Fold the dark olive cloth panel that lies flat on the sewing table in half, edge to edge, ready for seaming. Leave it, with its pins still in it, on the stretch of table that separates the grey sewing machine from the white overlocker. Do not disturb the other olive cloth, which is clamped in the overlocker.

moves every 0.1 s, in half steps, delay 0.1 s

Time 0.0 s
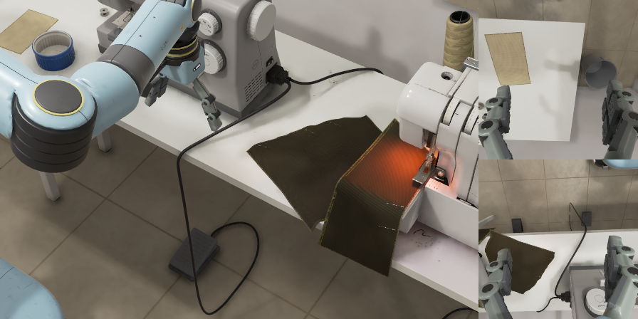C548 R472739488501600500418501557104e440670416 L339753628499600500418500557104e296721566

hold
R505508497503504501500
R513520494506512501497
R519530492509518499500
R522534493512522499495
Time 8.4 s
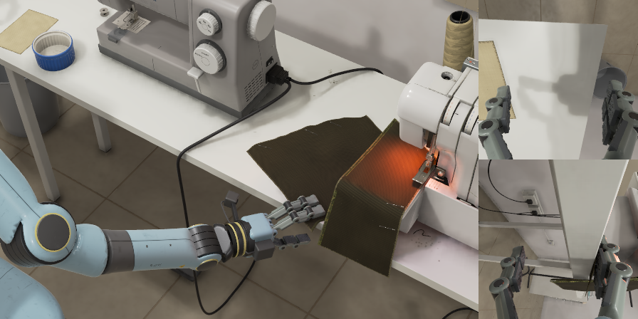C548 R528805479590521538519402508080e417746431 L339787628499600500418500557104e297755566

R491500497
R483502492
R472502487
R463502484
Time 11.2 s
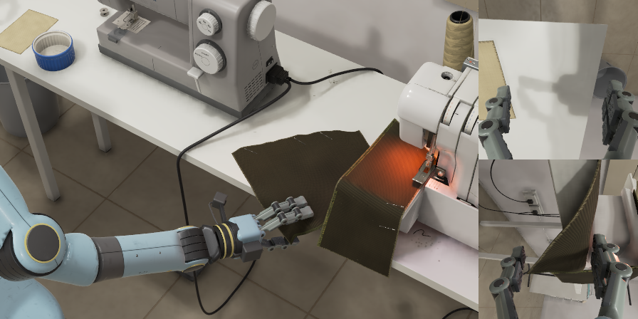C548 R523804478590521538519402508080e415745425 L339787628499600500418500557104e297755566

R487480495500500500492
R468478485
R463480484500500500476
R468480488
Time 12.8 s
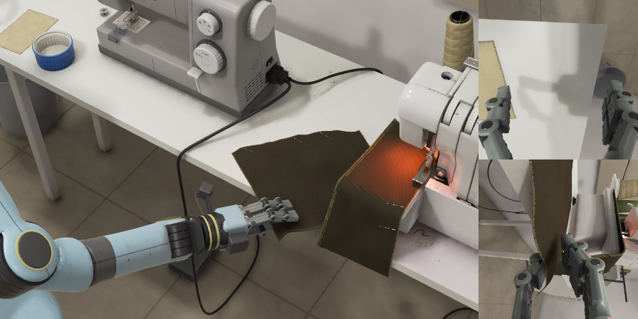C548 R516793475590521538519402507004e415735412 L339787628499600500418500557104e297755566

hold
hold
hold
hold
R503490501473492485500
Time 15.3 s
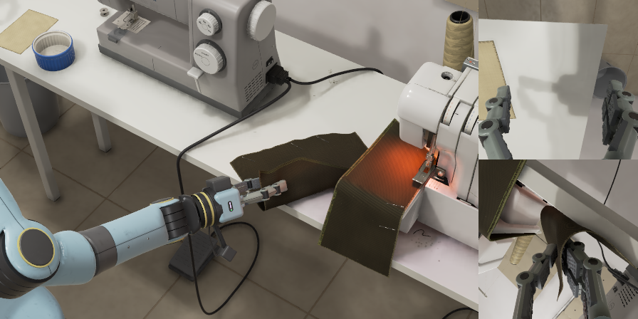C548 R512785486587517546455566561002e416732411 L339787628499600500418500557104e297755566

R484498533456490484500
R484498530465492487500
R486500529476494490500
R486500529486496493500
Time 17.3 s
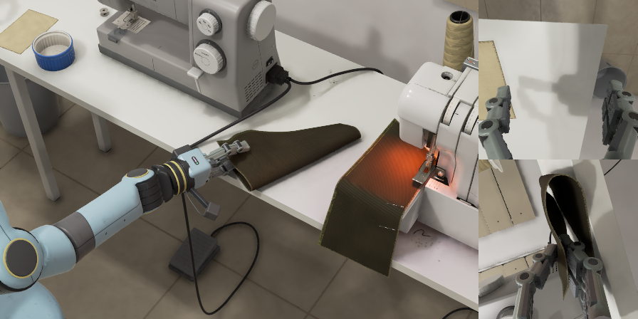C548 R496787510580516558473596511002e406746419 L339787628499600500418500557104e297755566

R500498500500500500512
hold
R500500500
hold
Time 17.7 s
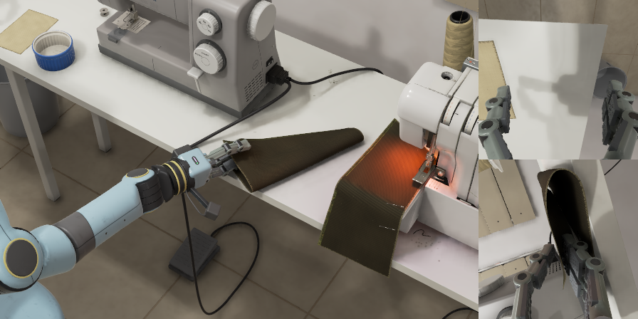C548 R496787510580516558473596511015e406746419 L339787628499600500418500557104e297755566

R499500498500500500506
hold
R497498499
R492496496
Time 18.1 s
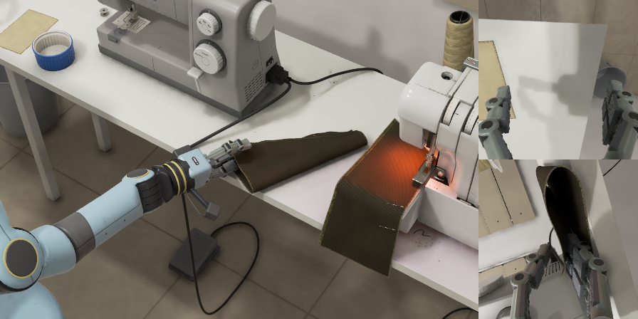C548 R496787510580516558473596511020e406746419 L339787628499600500418500557104e297755566

R483494490
R472494480
R464492471500500500506
R461492461
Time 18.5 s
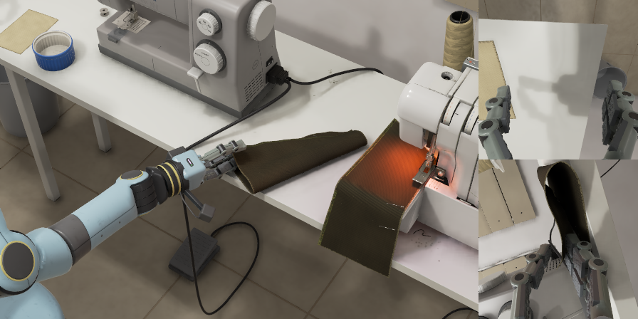C548 R492786508580516558473596511020e405744416 L339787628499600500418500557104e297755566

R465492456
R481496447493502497500
R498502441486504497500
R514506435482504495500
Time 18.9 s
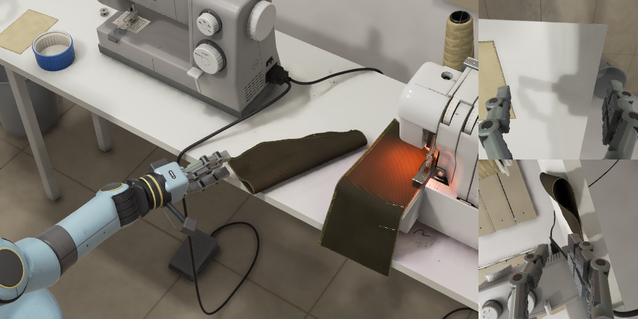C548 R486785499581517557473596510026e405736406 L339787628499600500418500557104e297755566

R527508433479504495500
R535510438478506496500
R536510446479506495500
R532508461483504497500
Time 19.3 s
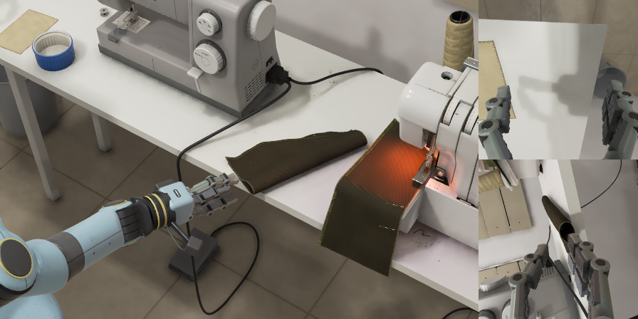C548 R490786485583522552476597496026e412725401 L339787628499600500418500557104e297755566

R526506478489504498500
R515504490493504497500
R505500497497502499500
hold
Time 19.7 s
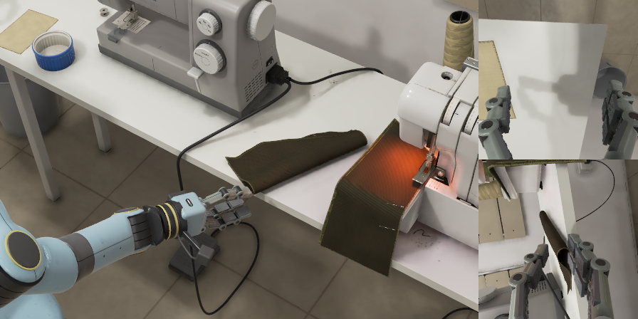C548 R496788480585525547478597488026e414723401 L339787628499600500418500557104e297755566

R498498501
hold
hold
R508500512
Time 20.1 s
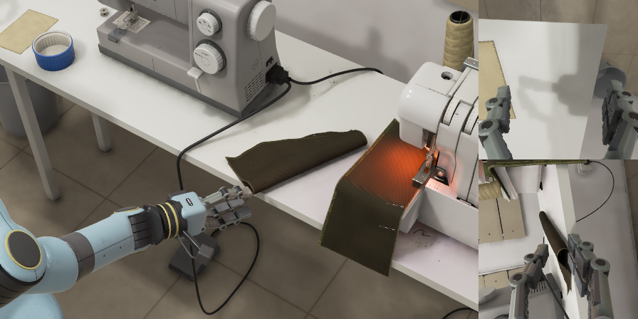C548 R496788480584525547478597488026e415722401 L339787628499600500418500557104e297755566

R515500522
R520500525
R523500523
R526500524
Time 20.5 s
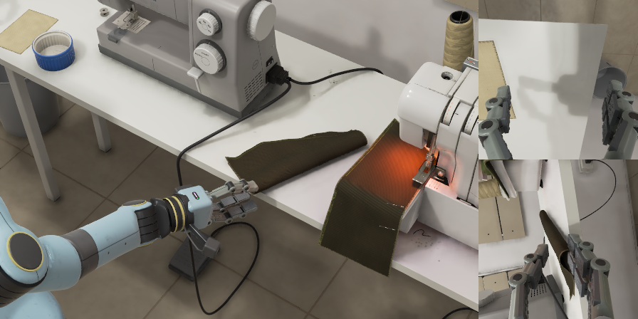C548 R499788484585525547478597488026e414726404 L339787628499600500418500557104e297755566

R526498524
R523498523
R522498521
R520500518
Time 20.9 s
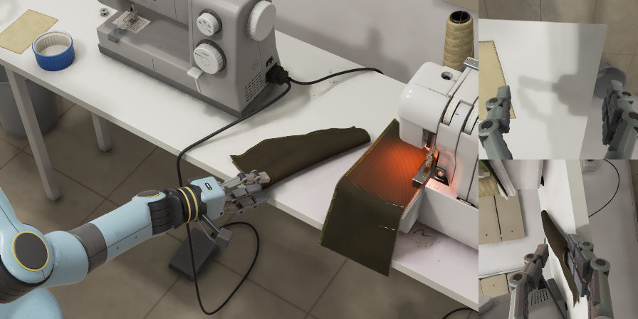C548 R504788489585525547478597488026e415731408 L339787628499600500418500557104e297755566

R516500516
R508498509
hold
hold
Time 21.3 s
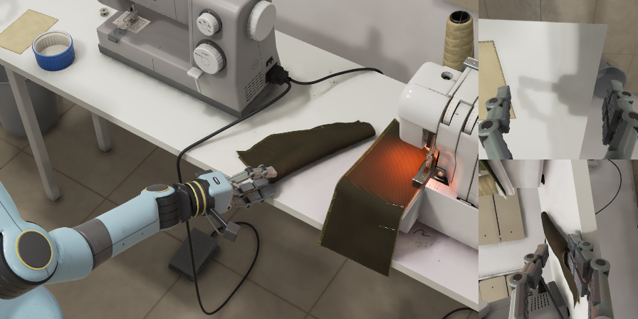C548 R507788492585525547478597488026e415734411 L339787628499600500418500557104e297755566

hold
hold
R491496494501498497504
R479492487501500497519
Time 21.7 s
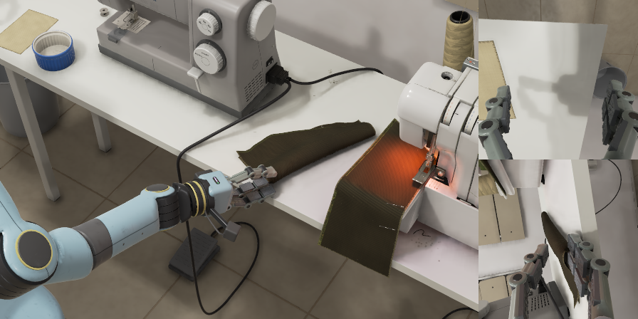C548 R507788491585525547478597488027e415734411 L339787628499600500418500557104e297755566

R461488478500500500500
R449486472499500503522
R452486472500500500500
R460490476
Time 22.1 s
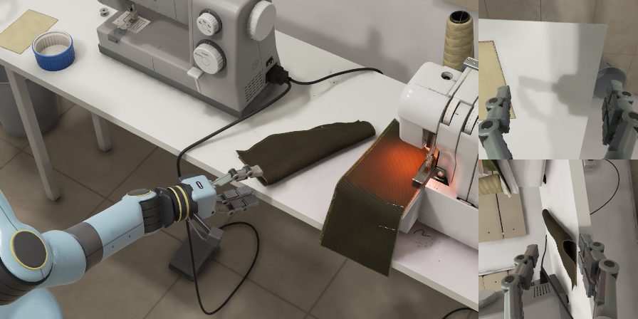C548 R499785487584525547478597488057e415727405 L339787628499600500418500557104e297755566

R477494487
hold
hold
hold
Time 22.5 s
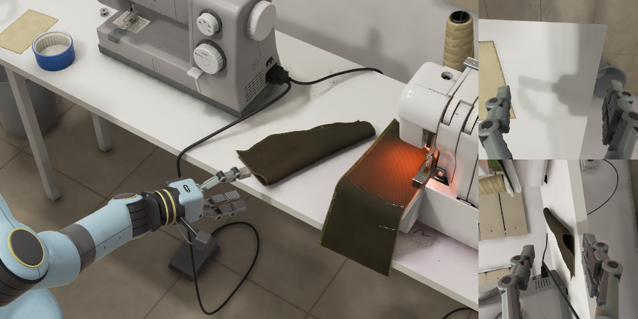C548 R495784484585525547479597488060e416722402 L339787628499600500418500557104e297755566

R499500498
hold
hold
hold
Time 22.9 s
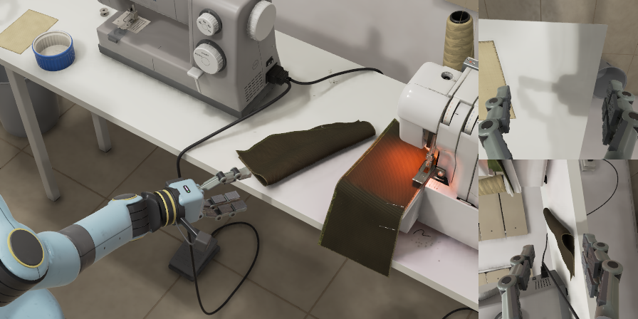C548 R495784484585524547479597488060e415722402 L339787628499600500418500557104e297755566

hold
hold
hold
hold
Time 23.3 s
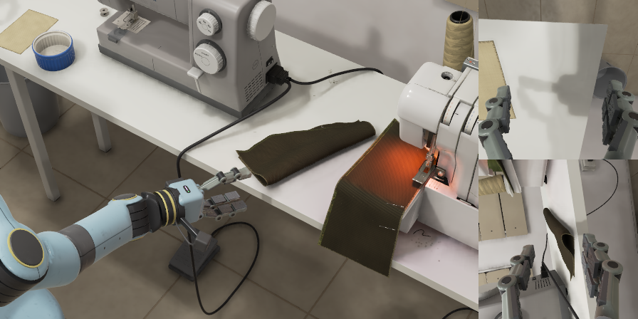C548 R495784484585524547479597488060e415722402 L339787628499600500418500557104e297755566

done
